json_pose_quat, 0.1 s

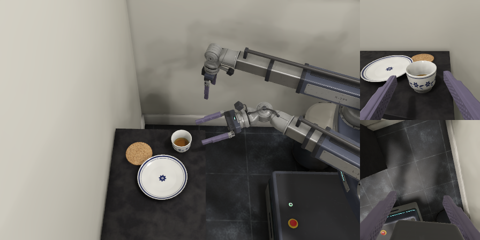R 629 -384 748, 1 0 -100, -37 -93 0, 80. L 673 -33 940, 95 25 -20, 26 -97 0, 80. Camera 722 825 2270, 2 -56 -83, -100 -3 -1
{"right": {"position": [0.629, -0.384, 0.748], "rotation": [0.000, 0.982, -0.191, 0.003], "gripper": 0.080}, "left": {"position": [0.673, -0.033, 0.940], "rotation": [0.082, -0.767, -0.101, -0.629], "gripper": 0.080}}

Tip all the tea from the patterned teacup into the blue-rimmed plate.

{"left": {"position": [0.688, -0.030, 0.923], "rotation": [0.080, -0.788, -0.102, -0.601]}}
